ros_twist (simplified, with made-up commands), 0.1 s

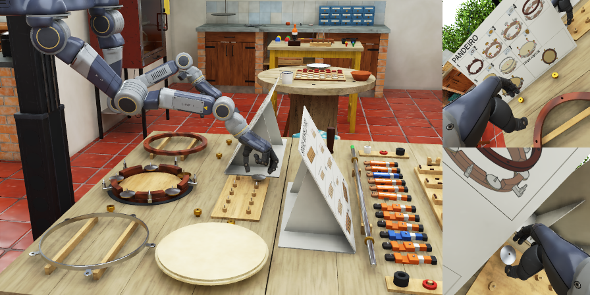R 701 -90 52, 0 0 -100, 100 8 0, 57, tips 15 11 124, 24 83 126, 6 83 125, -10 40 66, -22 39 59. L 470 254 130, -1 0 -100, -99 10 1, 57, tips 15 -11 124, 24 -82 125, 6 -82 125, -10 -41 66, -21 -39 60. Base. Camera 866 -1592 654, -18 93 -33, 98 19 -1

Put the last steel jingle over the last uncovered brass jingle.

right_twist: {linear: {x: -0.002, y: -0.002, z: -0.066}, angular: {x: 0.00, y: -0.07, z: -0.01}}
right_gripper: {position: 0.057}
right_thumb: {thumb_x: 0.000, thumb_y: 0.000, thumb_z: 0.000}
right_index: {index_x: 0.000, index_y: 0.000, index_z: 0.000}
right_middle: {middle_x: 0.000, middle_y: 0.000, middle_z: 0.000}
right_ring: {ring_x: 0.000, ring_y: 0.000, ring_z: 0.000}
right_little: {little_x: 0.000, little_y: 0.000, little_z: 0.000}
left_twist: {linear: {x: 0.000, y: 0.000, z: 0.000}, angular: {x: 0.00, y: 0.00, z: 0.00}}
left_gripper: {position: 0.056}
left_thumb: {thumb_x: 0.000, thumb_y: 0.000, thumb_z: 0.000}
left_index: {index_x: 0.000, index_y: 0.000, index_z: 0.000}
left_middle: {middle_x: 0.000, middle_y: 0.000, middle_z: 0.000}
left_ring: {ring_x: 0.000, ring_y: 0.000, ring_z: 0.000}
left_little: {little_x: 0.000, little_y: 0.000, little_z: 0.000}
cmd_vel: {linear: {x: 0.000, y: 0.000}, angular: {z: 0.00}}
